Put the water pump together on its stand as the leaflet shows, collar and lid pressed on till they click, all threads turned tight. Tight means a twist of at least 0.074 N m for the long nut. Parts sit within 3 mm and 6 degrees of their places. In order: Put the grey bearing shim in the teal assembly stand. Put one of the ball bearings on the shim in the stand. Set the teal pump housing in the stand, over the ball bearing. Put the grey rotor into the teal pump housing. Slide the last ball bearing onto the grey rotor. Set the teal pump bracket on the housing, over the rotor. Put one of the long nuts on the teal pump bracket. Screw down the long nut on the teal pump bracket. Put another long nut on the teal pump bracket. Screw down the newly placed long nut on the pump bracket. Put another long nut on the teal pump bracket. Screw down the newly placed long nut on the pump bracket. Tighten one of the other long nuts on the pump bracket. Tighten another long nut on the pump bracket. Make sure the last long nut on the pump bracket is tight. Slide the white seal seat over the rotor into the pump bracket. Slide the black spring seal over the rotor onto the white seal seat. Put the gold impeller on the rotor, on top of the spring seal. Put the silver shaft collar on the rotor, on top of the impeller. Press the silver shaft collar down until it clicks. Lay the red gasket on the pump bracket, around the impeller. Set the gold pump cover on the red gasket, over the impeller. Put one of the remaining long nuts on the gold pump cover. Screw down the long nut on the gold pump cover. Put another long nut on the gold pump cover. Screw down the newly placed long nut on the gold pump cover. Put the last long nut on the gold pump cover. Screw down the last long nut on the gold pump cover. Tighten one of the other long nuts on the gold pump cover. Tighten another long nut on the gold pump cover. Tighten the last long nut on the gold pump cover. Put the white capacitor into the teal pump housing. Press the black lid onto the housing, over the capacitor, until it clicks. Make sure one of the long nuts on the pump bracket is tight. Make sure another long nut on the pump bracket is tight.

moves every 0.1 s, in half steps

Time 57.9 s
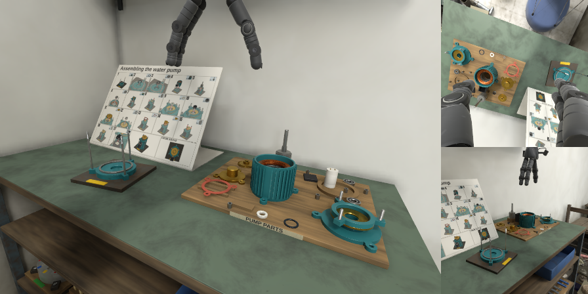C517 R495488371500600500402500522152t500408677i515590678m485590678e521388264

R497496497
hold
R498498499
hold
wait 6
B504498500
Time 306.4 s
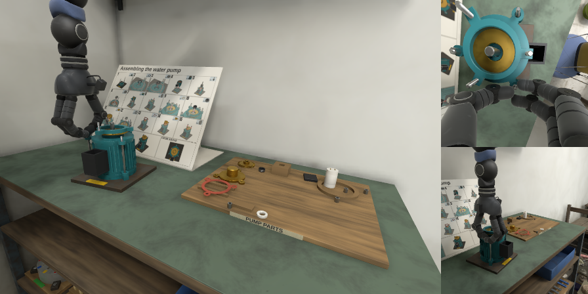C517 R405541397500600500468500405000t500488658i515513660m485505657e493401368

R499496498500498500500t500497500i500502500m500504501
Rt500497500i500503500m500504501
Rm500503500
Ri500500499m500505501
Rt500499500i500499500m500505501
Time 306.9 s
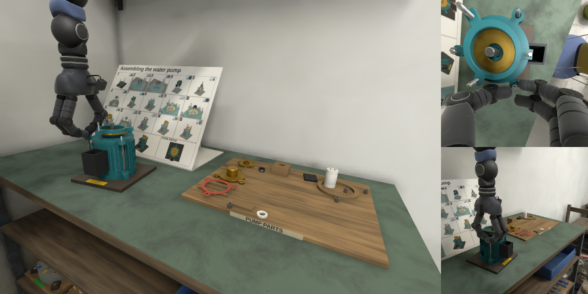C517 R405541397500600500470500405006t500485658i515516660m485512659e494401368

Ri500499500
R499496498500488500500m500502501
R497496495500450500500m500501501
R498496491500416500500e484470506
R498496491500404500500e484464506
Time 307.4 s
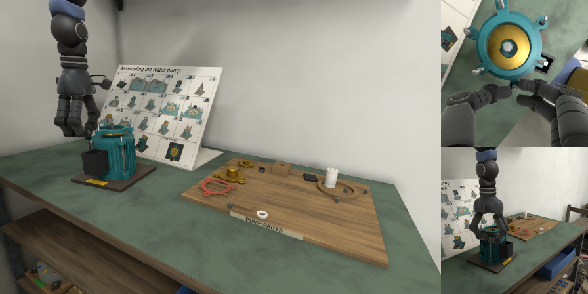C517 R405540396500600500513500401008t500484658i515515660m485514660e492397369

R498496491500404500500t500502500i500497500m500498500e486470504
R500500494500436500500t500505500i500495500m500495500e489482503
R499500498500476500500i500495500
Rt500501501i500500499m500495500
R498500499500504500500t500500499i500498498m500500499
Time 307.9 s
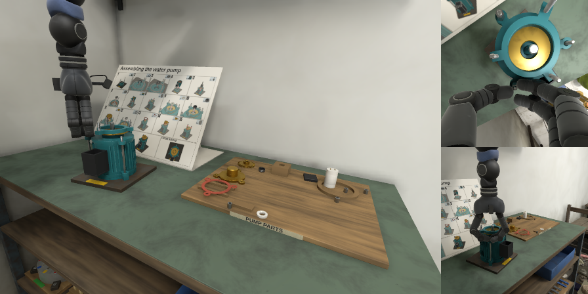C517 R405541395500600500548500413002t500487659i515513661m485509660e489392370

R498500501500536500500t500503497i500495497m500498498
R497498503500574500500t500507496i500493497m500497497
R496498505500594500500t500508496i500492497m500495498e521536494
R498498506501600498500
R497498503501580498500t500504498i500495498m500499500
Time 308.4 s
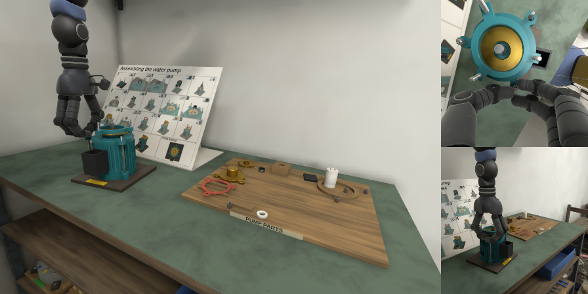C517 R405541397500600499478499402000t500488658i515513661m485505657e493399369

R496500499500540500500t500499500i500499499m500502501
R497498497t500497500i500501499m500504501
R497496497502498501500t500496500i500503499m500506501
R497496497502478499500m500504500
R497496495501440498500i500501500m500504500e488478505
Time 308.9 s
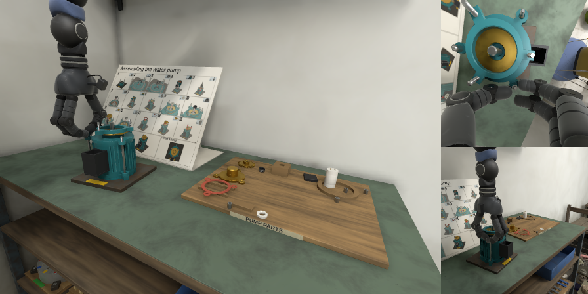C517 R405541396500600500481500402006t500484658i515516660m485510658e494401368

R498496493500410500500m500504501
R498496491500398500500e486464504
R501498490498408499500t500505501i500495500m500497502e484468506
R499498496500446500500m500497501e489482503
R498502499t500505500i500495500m500496501
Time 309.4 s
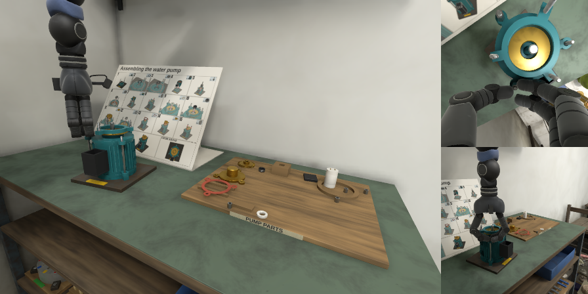C517 R405541395500600500549500413002t500487659i515513661m485511660e489392370

R499500498500500500500t500500499i500499499m500501500
R498498499500514500500t500503498i500496498m500498499
R498500501500548500500t500506495i500494496m500496497
R496498505500582500500t500504498i500496498m500498499
R498498506500596500500t500504497m500499499e516538494
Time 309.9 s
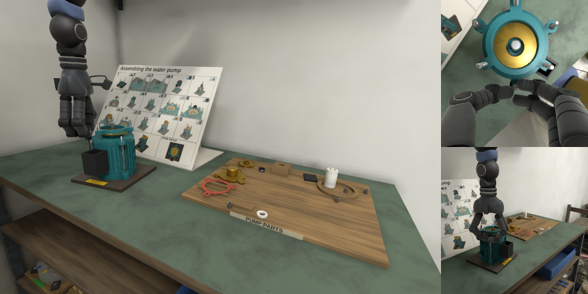C517 R405541396500600500509500400001t500487659i515513661m485508658e492397369

R498498506500598500500
R499498502500570500500t500502499i500498499
Rt500499500i500501500
R501496498t500498500i500502500m500502500
R501494498501498498500t500496500i500503500m500504500
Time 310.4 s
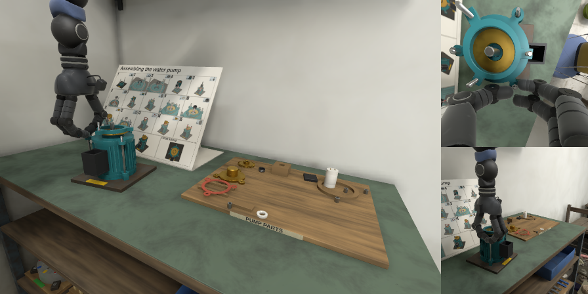C517 R405541397500600500470500405003t500486659i515515661m485509658e494402368

R499494496500468500500e493486502
R498498493500428500500i500501500m500504501
R498498493500404500500i500499499m500503501
R497496491500398500500m500503501e479466506
R498498491500418500500t500506500i500494499m500497501e486470504
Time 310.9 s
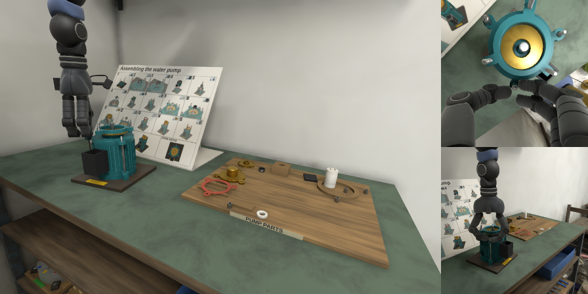C517 R405540395500600500540500408008t500484658i515515660m485513659e491395369

R499498496500460500500t500505500i500495500m500497501
R499502498t500505500i500495500m500496501
R500500500500502500500t500499500i500501500m500496501
R498500499500514500500t500502498i500498498m500499499
R498500501500536500500t500505497i500495497m500498498
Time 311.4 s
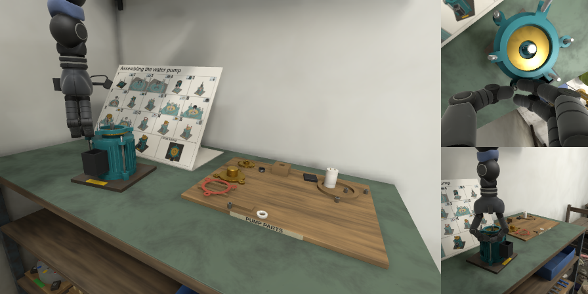C517 R405541395500600500542500409001t500487658i515513660m485509660e490393369

R498498501500552500500t500506497m500498498
R498498501500558500500i500494497m500498498
R498498501501548498500t500503498i500496498m500499499e504516499
Rt500500499i500499500m500501501
Rt500498500i500501500m500503502
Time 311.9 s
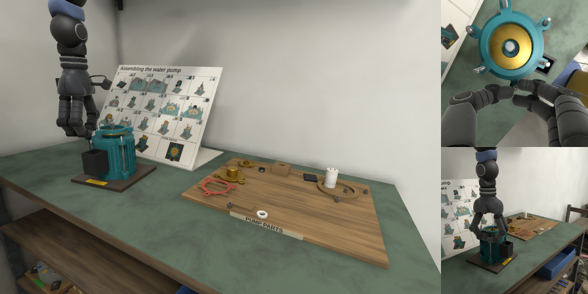C517 R405541396500600500507500400001t500487658i515513660m485507658e492397369

R497496497500498500500t500497500i500503500m500504501
R497494497m500504500
Ri500501500
Rm500504501
hold
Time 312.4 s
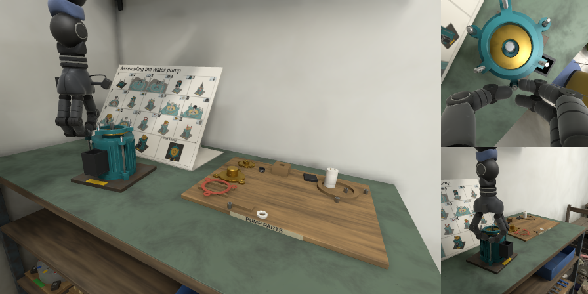C517 R405540396500600500508500400007t500484658i515515660m485513659e492397369

Rt500499500
hold
R496498499500496500500m500501500
R497498497500478500500
R497498495500456500500
R498498493500444500500
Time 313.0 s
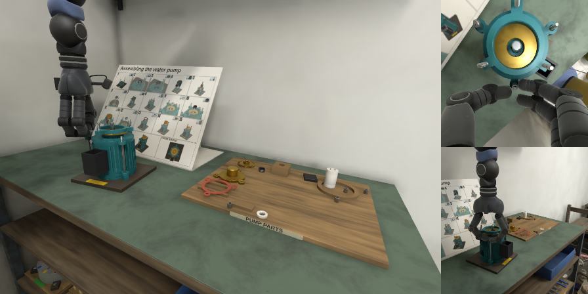C517 R405541395500600500525500403009t500484658i515515660m485515660e491396369

R499498496500446500500t500503500i500496500m500497500e493480502
R501498498500466500500t500505500i500495500m500495500
R499500498i500495500
Rt500504500i500500499m500495500
R498500499500508500500t500500499i500498499m500499500
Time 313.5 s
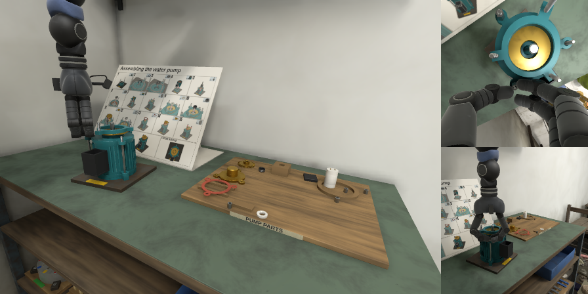C517 R405541395500600500549500413002t500487659i515513661m485510660e490393370

R498500501500540500500t500503498i500495498m500498499
R497500503500576500500t500505496i500492496m500497497
R496498505500594500500t500507496i500492496m500496497e516534494
R496498505501600498500t500508496i500491496m500496498
R497498503501578498500t500504498i500495498m500499500
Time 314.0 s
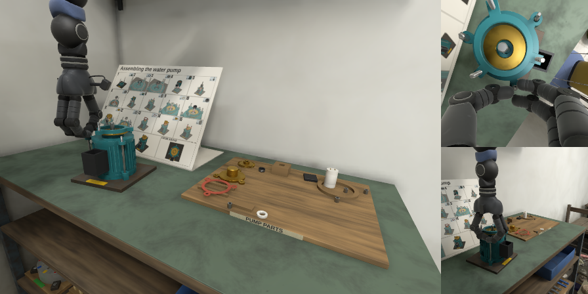C517 R405541396500600500484500401000t500487658i515513661m485505657e493400369

R496498499500536500500t500500499i500499500m500502502
Rt500498500i500501500m500505502
R497496497500498500500t500497500i500503500m500506501
R499496498500474500500t500497500
R497496495500434500500e491478503
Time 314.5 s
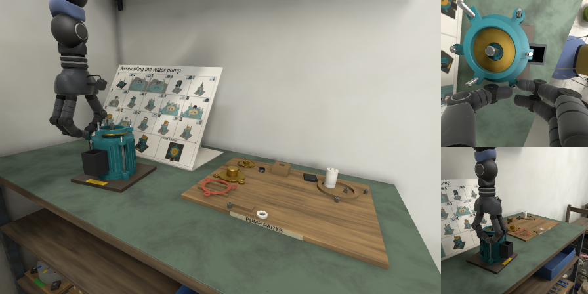C517 R405541396500600499476499403006t500484658i515515661m485510659e494401368

R498496493500408500500m500503501
R498496493502400501500i500500499m500503501e486464504
R500498492500412500500t500506500i500494499m500497501
R499498496500450500500t500505500m500496501
R499502498t500505500i500498499
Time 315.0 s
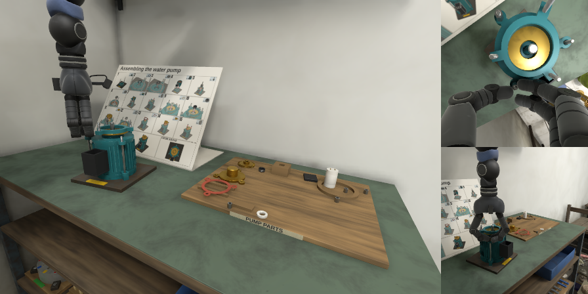C517 R405541395500600500549500413002t500487659i515513661m485510660e490393370

R499500498500502500500t500500499i500498499m500500499
R498500499500516500500t500503498i500496498m500499499
R496500501500552500500t500506496i500493497m500496498
R495498503500584500500t500504498i500495498m500498499e514532496
R496498505500598500500
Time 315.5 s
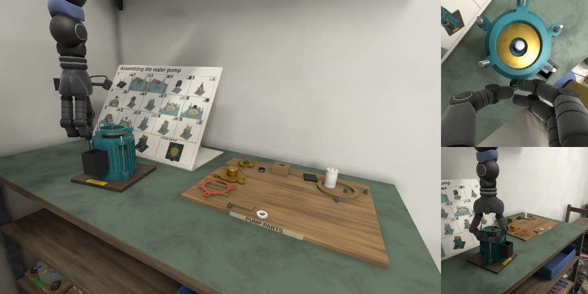C517 R405541396500600500516500401000t500487658i515513660m485507658e492397369

R496498505500596500500t500504498m500499500
R498498501501564498500t500502499i500498499m500499500e509526497
Rt500499500i500500499m500501500
Rt500498500i500502500m500503500
R499496498500496500500t500496500i500504500m500504500
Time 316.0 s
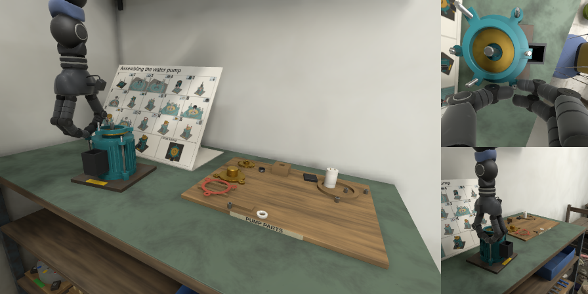C517 R405541396500600500469500405002t500486658i515514660m485508658e494402368

R499496496500464500500t500497500i500503500e498484501
R498496493500424500500i500501500m500503500
R498496493500404500500i500499500m500504501
R498498493500400500500m500504501e486468504
R500498494500422500500t500505500i500495499m500497501
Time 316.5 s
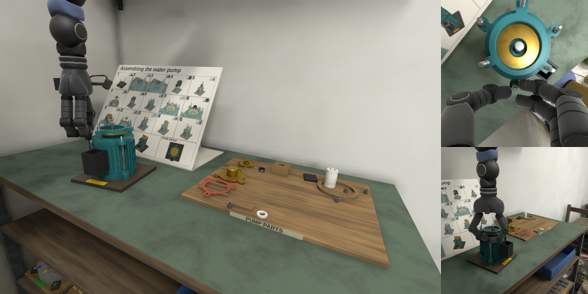C517 R405541395500600500534500406008t500483658i515515660m485513659e490395369

R499498496500464500500i500495500m500496501
R499500498t500505500i500499500
Rt500499500i500499499m500501500
R498500499500524500500t500502498i500497498m500499499
R496500501500564500500t500505496i500494497m500496498
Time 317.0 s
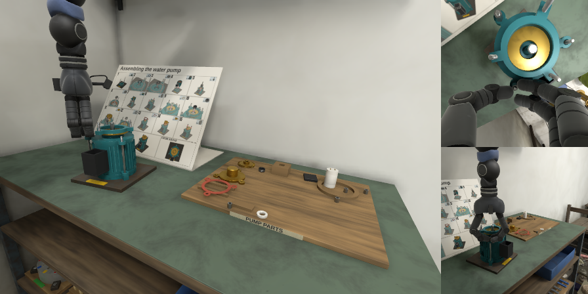C517 R405541395500600500543500410003t500487658i515513660m485510660e490394369

R494498505500590500500m500496498e514534496
R496498505500598500500t500506497i500494497m500497498
R497498503500590500500t500504498i500496498m500499499
R498498501501552498500t500501499i500498499m500501500
Rt500499500i500501500m500503501
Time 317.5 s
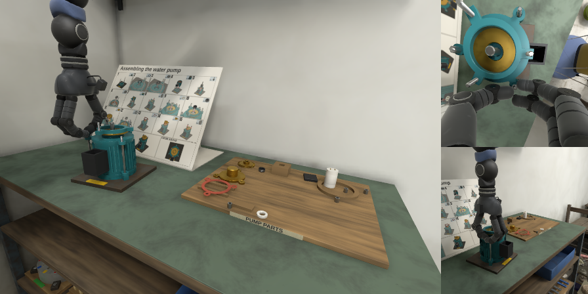C517 R405541397500600500470500405000t500487658i515513660m485506658e494402368

R499496498500500500500t500497500i500502500m500504501
Rt500497500i500503500m500504501
R498496499500498500500i500502500
Ri500500499m500504501
Ri500499500
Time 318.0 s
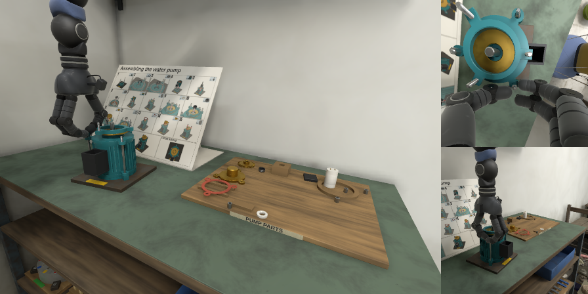C517 R405541396500600500470500405007t500484658i515515660m485512659e494402368

Rt500500501m500503501
Rt500499501
hold
R499496496500474500500e493488502
R500496494500434500500
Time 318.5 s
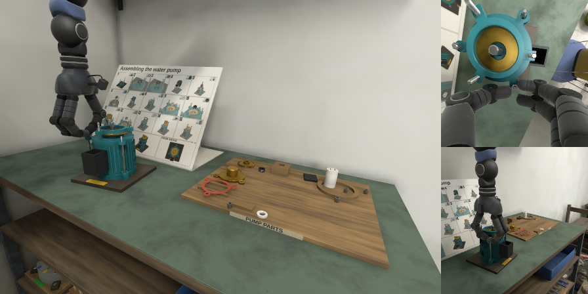C517 R405541396500600500484500401008t500483659i515515660m485514660e493400368

R498496491500410500500
R498496491500402500500e486466504
R500498492500414500500t500505500i500495500m500495500e482468505
R499500496500452500500e493486502
Rt500505500i500495500m500495500
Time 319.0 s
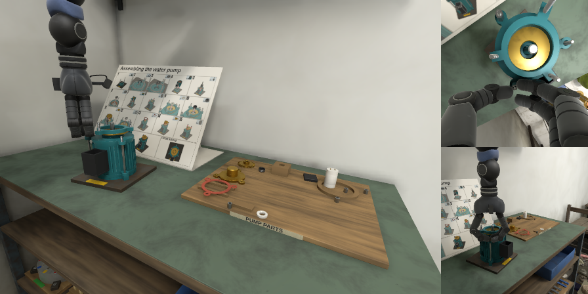C517 R405541395500600500549500413003t500486659i515513661m485510660e490393370

Rt500500499i500499499m500498500
R498502499500514500500t500503498i500496498m500499499
R498500501500552500500t500506495i500494496m500497497
R495500503500586500500t500508495i500492496m500495497
R496500505500598500500m500496498e516536494
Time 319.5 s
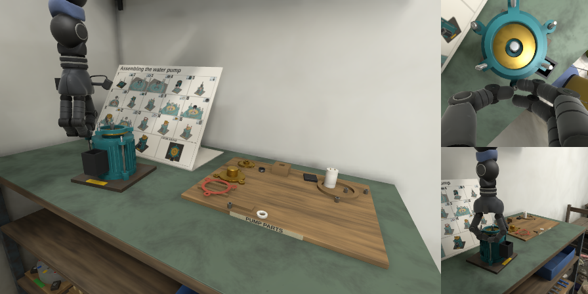C517 R405541396500600500507500400000t500487658i515513660m485506657e492397369

R497498503500596500500t500506497i500493497
R498498501501566498500t500502499i500497498m500501500
Rt500499500i500500499m500503501
R499498498t500498500i500502500m500504501
R499496498500496500500t500497500i500503500m500505501
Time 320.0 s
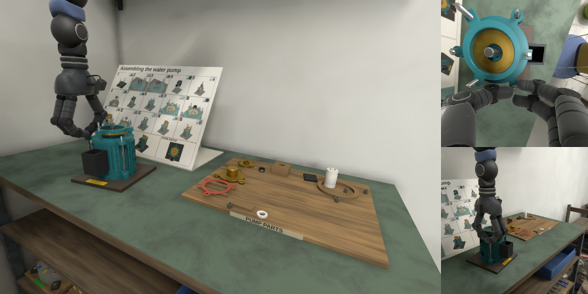C517 R405541396500600500470500405003t500486658i515514661m485508658e494401368

R497494497500464500500m500503500
R498496493500424500500i500501500e491476503
R498496491500402500500m500504501
R498496493500400500500e486464504
R498498493500422500500t500505501i500494500m500498502
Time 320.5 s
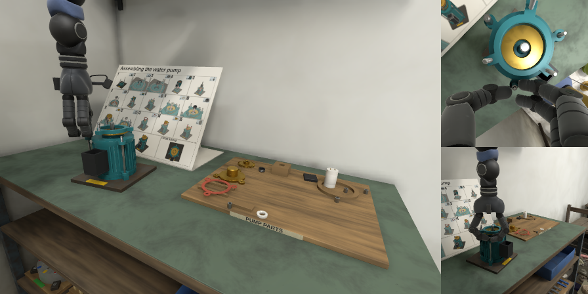C517 R405540395500600500541500409007t500484658i515515661m485513659e491395369

R499500496500464500500
Rt500505500i500494499m500496501
R499500498500502500500t500501499i500498499m500501500
R498500499500516500500t500504497i500496497m500499499
R498500501500538500500t500507495i500494496m500496497
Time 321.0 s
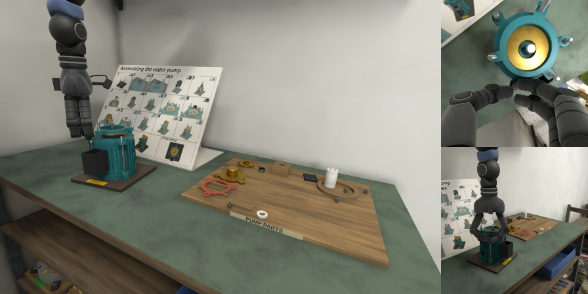C517 R405541395500600500542500409002t500487659i515513661m485509660e490394369

R497500503500554500500t500509494i500492495m500494496
R498498501500558500500i500492496m500496498e507522498
R496498501500544500500t500504498i500496498m500500501
R496498499500520500500t500499500i500499500m500503502
Rt500497501i500501500m500505502
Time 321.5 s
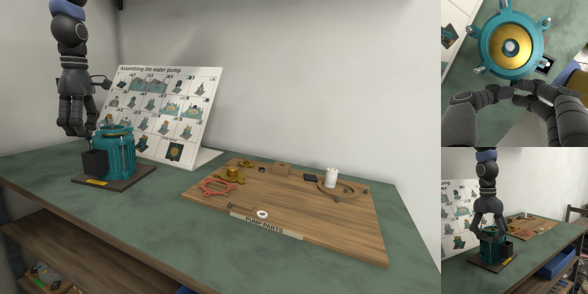C517 R405541396500600500507500400000t500487658i515513661m485507658e492398369

R497496497t500496501i500503500m500506501
R497496497500498500500t500497500i500503500
Rt500498500
Ri500500499m500503501
Rm500503501
hold
R498496499t500498500i500502500m500504500
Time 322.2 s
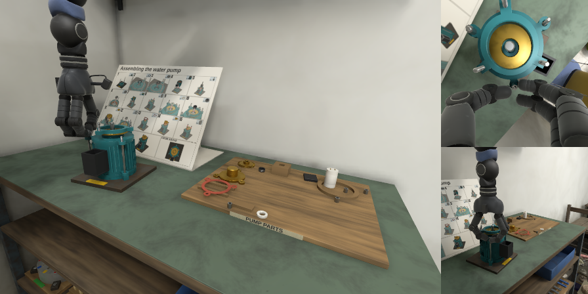C517 R405541396500600500508500400009t500483659i515515660m485514660e492398369

R500496500
R507476498
R516444496
R537420496501498498500
R566412495e561432457
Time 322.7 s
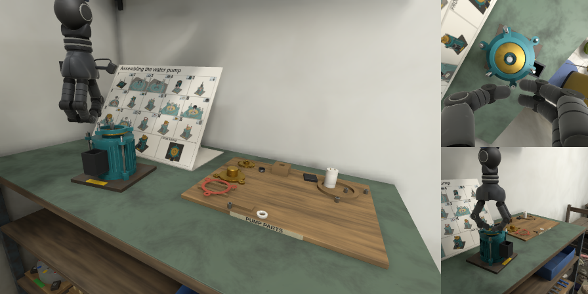C517 R412528395500600500509500400013t500481659i515517660m485517660e498390365

R593428490500496500500e580442442
R614458490e595468432
R624486489498496499500e594486430
R626502489498496499500e587498430
R624510491498496499500e584504429
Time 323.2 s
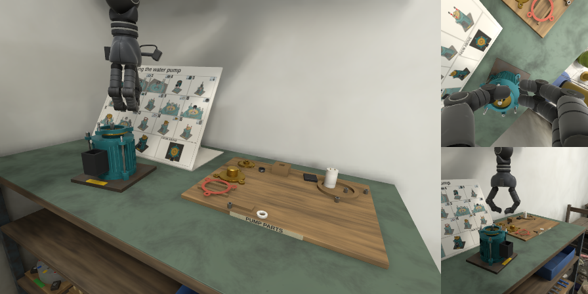C517 R444521393500600500512500401013t500481659i515517660m485517660e522381347

R624514491501496498500e580508428
R624518489501496498500e573512428
R624516489501496498500e567512428
R625518487501496498500e563512427
R624518489500496500500e564532423
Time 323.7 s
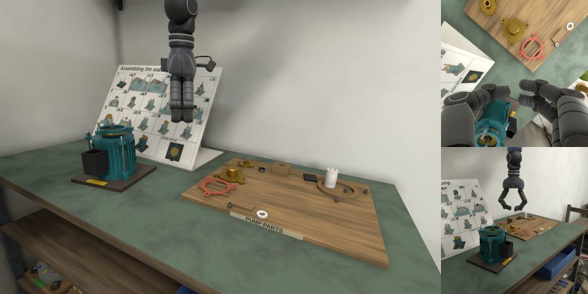C517 R479527390500600500516500401013t500481659i515517660m485517660e541383327

R622518490500496500500e572568413
R624520489501496498500e565568413
R625522487501496498500e550550423
R624518491501496498500e542544429
R622520490501496498500e536540434
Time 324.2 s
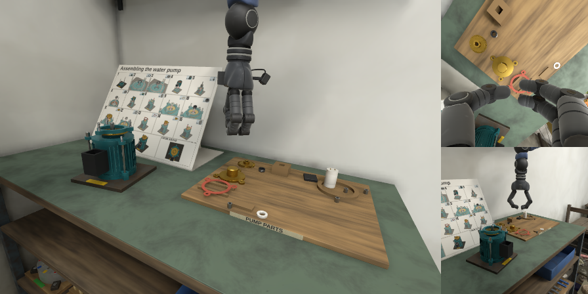C517 R513533387499600500520500402013t500481659i515517660m485517660e557397305

R622520490501496498500e526522447
R622522488501496498500e519516458
R624518491501496498500e518512460
R624520489501496498500e513512469
R624522489e508512479
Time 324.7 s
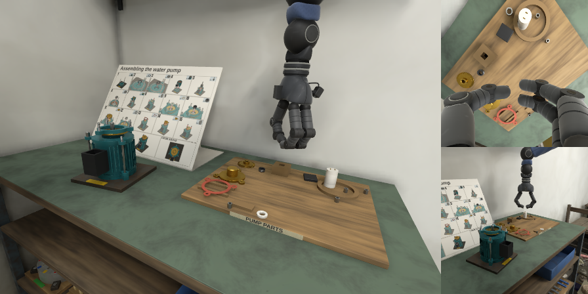C517 R548540385499600499524499403013t500481659i515517660m485517660e563400292

R622522490501496496500e506514485
R622522488e505520489
R622524488501496498500e502522499
R622526488502496499500e497520512
R617534491502496499500
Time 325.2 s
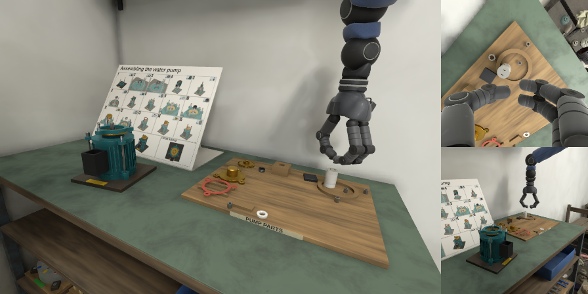C517 R582547382499600499528500404013t500481659i515517660m485517660e564404289

R611550491501496498500
R590562491
R560558495501498496500e486564527
R531544495
R507520496
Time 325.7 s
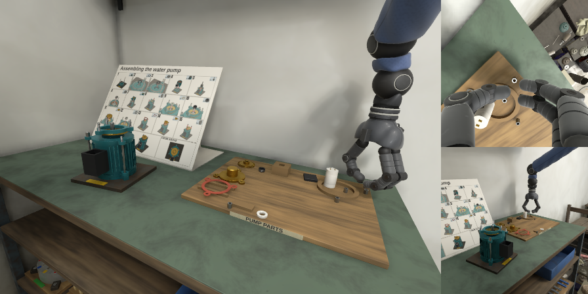C517 R601562380499600499530499405013t500481659i515517660m485517660e561416296

R498496501
hold
hold
hold
hold
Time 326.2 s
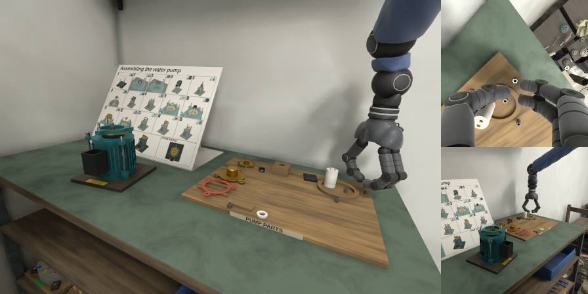C517 R600562381500600500530500405013t500481659i515517660m485517660e561416296

R496496499
hold
R496496499
R496496499
hold
R500498500
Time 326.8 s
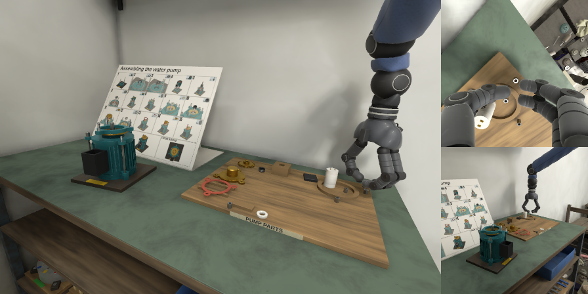C517 R600562381500600500530500405013t500481659i515517660m485517660e561416296

R516512503
R528528504
R520532502
R506524500
R499510498
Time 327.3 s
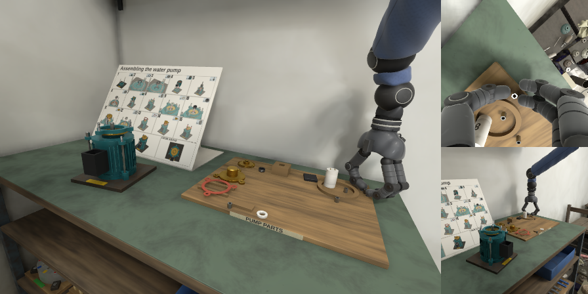C517 R605569382500600499530499405013t500481659i515517660m485517660e558421301

hold
R497496495
Rt500505500i500496500m500496500
Rt500506500i500495500
Ri500495500m500495500
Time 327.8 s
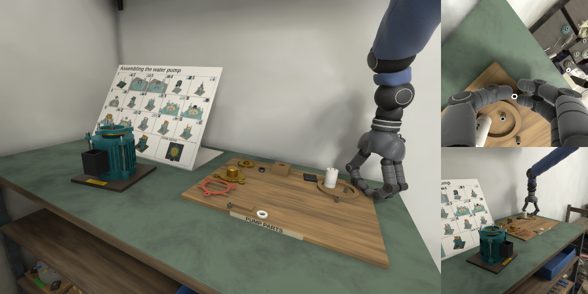C517 R605569382500600500530500405005t500486659i515514660m485514660e558422301

Rt500504500i500495500m500495500
Rt500498500i500495500m500501500
Rt500498500i500495500m500501500
Rt500501499i500500499m500498499
Rt500503499i500500499m500497499
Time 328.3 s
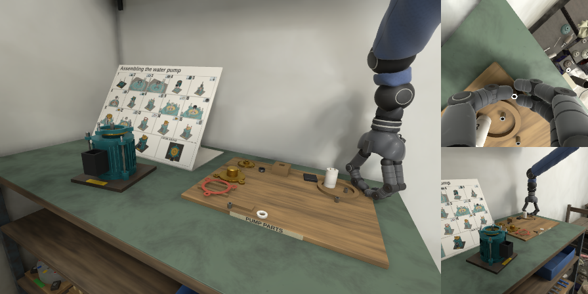C517 R605569382500600500530500405002t500486658i515509660m485513660e558422301

Rm500497499
R496490499m500497499
R496484499
R499478498
R499472498e498504501
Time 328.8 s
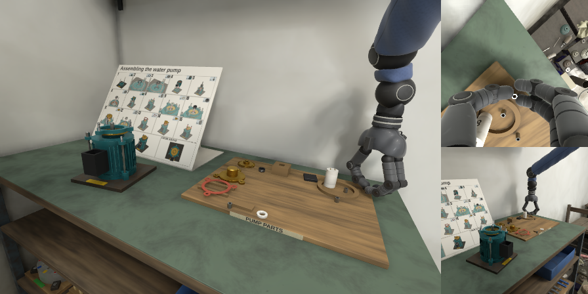C517 R605567382500600500530500405001t500487658i515509659m485513660e559420300

R496468499e499508496
R497468497
R499478498
hold
hold
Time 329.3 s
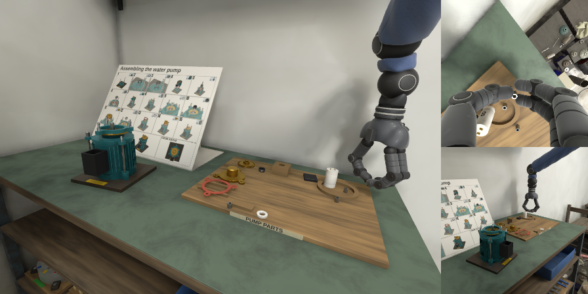C517 R605562382500600500530500405001t500487658i515509659m485513660e560419297

hold
hold
hold
R497492497
R497492495
hold
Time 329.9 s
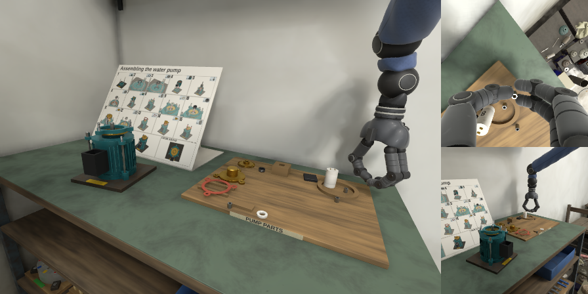C517 R605561381500600500530500405001t500487658i515509659m485513660e561418297

hold
hold
R473472500500502500500
R444448500500506500500
R416432500500512500500
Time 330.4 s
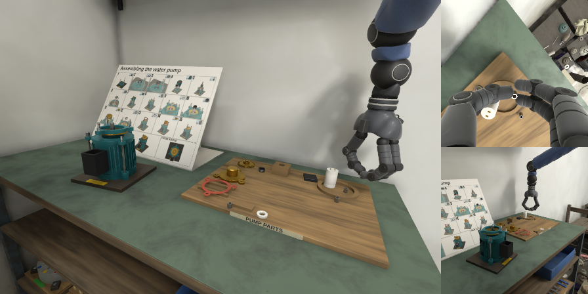C517 R597555382500600500527500404001t500487658i515509659m485513660e562415293

R394432498500514500500
R376446503500516500500
R368466503499518502500
R363476503499518504500e500496508
R363478503499516504500e497498512
